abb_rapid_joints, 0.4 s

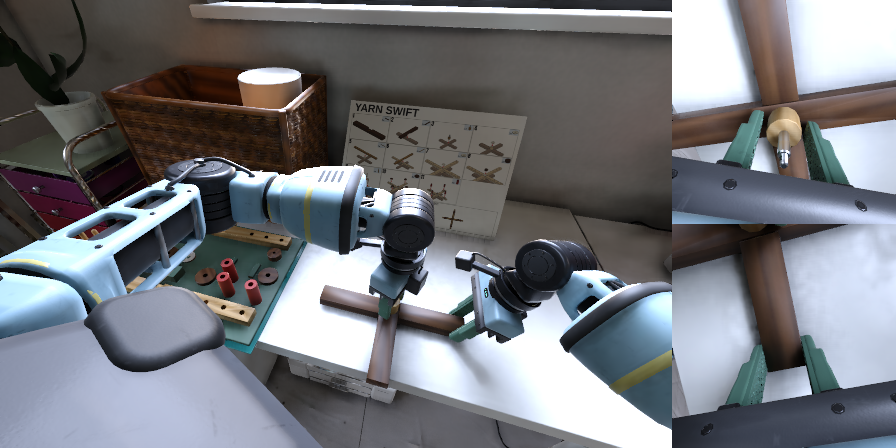R joints 102 6 -79 64 87 -78 -60, 557 51 18, -14 33 -93, 92 40 0, 35. L joints 105 38 -84 103 77 -89 155, 507 166 39, 0 -1 -100, 100 2 0, 42. Torso joints 338. Base. Head 39 41. Camera 201 53 511, 58 48 -66, 64 -77 0
T_ROB_R: MoveAbsJ [102.3,5.8,-79.0,63.6,86.7,-78.1,-59.7], vmax, fine, tool0;
T_ROB_R: g_MoveTo 35.3;
T_ROB_L: MoveAbsJ [105.4,37.7,-83.6,102.6,76.7,-88.7,155.2], vmax, fine, tool0;
T_ROB_L: g_MoveTo 42.3;
Set_torso [337.6];
Set_base [0.0,0.0,0.0];
Set_head [39.4,41.4];

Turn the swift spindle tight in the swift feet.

T_ROB_R: MoveAbsJ [102.2,5.7,-79.0,63.5,86.7,-78.0,-59.5], vmax, fine, tool0;
T_ROB_R: g_MoveTo 0.0;
T_ROB_L: MoveAbsJ [105.4,37.8,-83.6,102.7,76.7,-88.7,155.1], vmax, fine, tool0;
T_ROB_L: g_MoveTo 4.2;
Set_base [-0.1,0.2,0.0];
